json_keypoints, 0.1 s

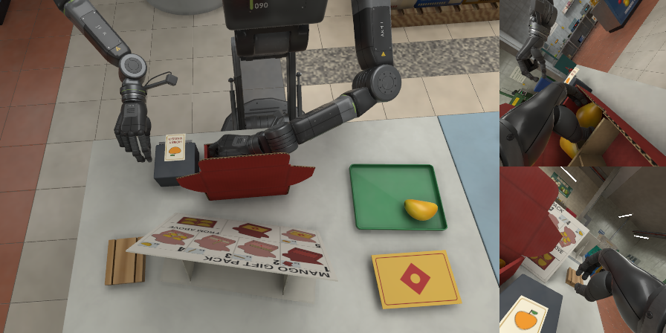R 418 -380 161, 57 0 -82, 82 0 57, 13, tips 15 33 124, 24 61 126, 6 61 125, -10 41 66, -21 39 60. L 393 -175 49, 8 -31 -95, 37 89 -27, 50, tips 15 -12 125, 24 -74 125, 7 -79 125, -10 -43 56, -22 -42 51. Base. Camera 799 -111 894, -40 0 -92, 8 100 -3
{"right": {"points": [348.7, -380.3, 259.6, 404.1, -380.4, 151.9, 430.9, -380.5, 170.6], "thumb": [14.7, 33.2, 124.4], "index": [24.3, 61.3, 125.9], "middle": [6.1, 60.5, 125.3], "ring": [-9.8, 40.7, 65.6], "little": [-21.4, 38.7, 59.7]}, "left": {"points": [383.7, -137.0, 162.8, 405.5, -143.4, 39.9, 380.0, -205.8, 58.4], "thumb": [15.3, -11.9, 124.5], "index": [23.7, -74.3, 125.5], "middle": [7.0, -79.2, 125.3], "ring": [-10.3, -43.0, 56.0], "little": [-22.1, -42.0, 50.8]}, "base": [0.0, 0.0, 0.000]}

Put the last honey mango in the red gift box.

{"right": {"points": [348.9, -380.3, 259.5, 404.2, -380.4, 151.7, 431.2, -380.4, 170.6], "thumb": [14.7, 33.3, 124.4], "index": [24.3, 61.5, 125.9], "middle": [6.1, 60.2, 125.3], "ring": [-9.8, 40.8, 65.6], "little": [-21.2, 38.7, 59.7]}, "left": {"points": [383.8, -136.9, 162.6, 406.8, -140.5, 38.8, 379.0, -208.4, 59.1], "thumb": [15.3, -11.3, 124.5], "index": [23.7, -81.5, 125.4], "middle": [7.0, -82.1, 125.2], "ring": [-10.3, -40.3, 61.3], "little": [-21.6, -40.4, 55.5]}, "base": [0.0, 0.1, 0.000]}
